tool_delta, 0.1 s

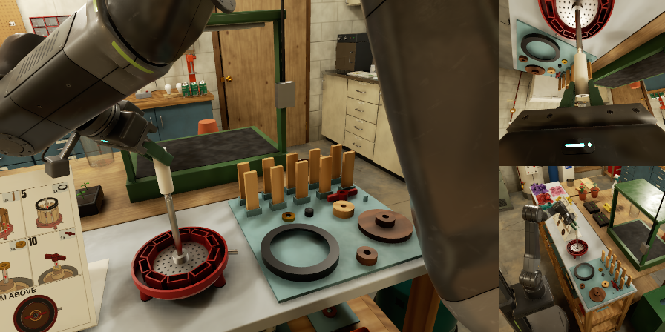R -176 192 497, 37 73 57, -84 0 54, 23. Base. Camera 471, -3 41 91, 100 7 0

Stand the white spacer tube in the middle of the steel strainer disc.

R532500534500500500477 B500500500
